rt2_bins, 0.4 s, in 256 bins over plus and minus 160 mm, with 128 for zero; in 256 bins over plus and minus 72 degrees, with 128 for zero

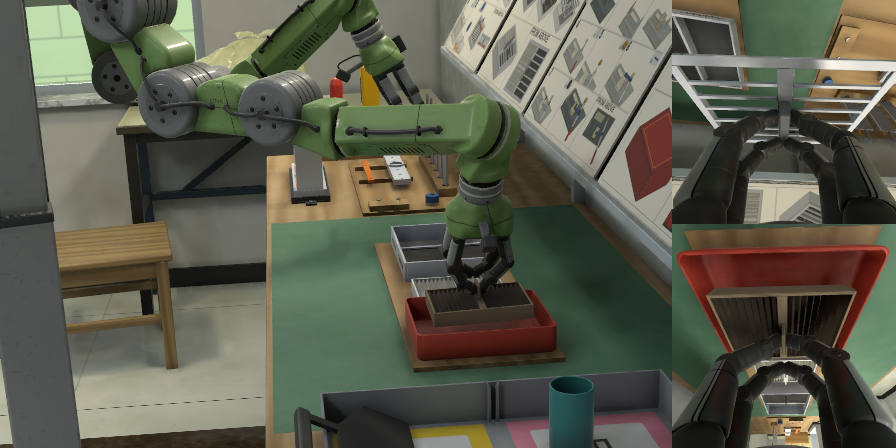R 501 -516 932, 8 33 -94, -97 23 0, 0, tips 18 -7 146, 18 7 146, -18 5 145, -18 -4 145. L 608 23 1074, 44 -5 -89, 13 99 1, 5, tips 19 11 146, 18 -11 146, -18 -8 146, -18 8 146. Base. Camera -111 -1918 1482, 27 92 -29, 95 -29 -5

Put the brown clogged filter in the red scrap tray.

0 128 128 105 128 128 128 255 128 126 130 128 131 131 128 131 130 128 125 131 128 128 128 128 128 128 255 128 128 127 128 128 127 128 127 129 128 128 128 128 128 128
